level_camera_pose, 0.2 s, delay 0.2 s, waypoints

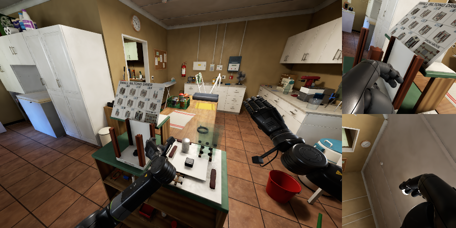R 367 199 459, 37 7 93, -62 -72 30, 96, tips 15 -12 123, 21 106 124, 4 106 125, -13 107 122, -28 104 102. L -62 399 501, 27 45 85, 89 21 -40, 58, tips 15 -11 124, 24 -84 125, 6 -84 125, -10 -40 66, -21 -39 59. Base. Head 12 24. Camera 606, 0 41 91, 100 0 0
R592550365537507593438428530096t500500500i500500500m500500500r500500500l500500500 L485600375527545585589521460058t500500500i500500500m500500500r500500500l500500500 B500500500 E500500

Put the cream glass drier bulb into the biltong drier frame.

L482621379516563576598501478062t500503500i500498500m500499500r500500499 B500499500
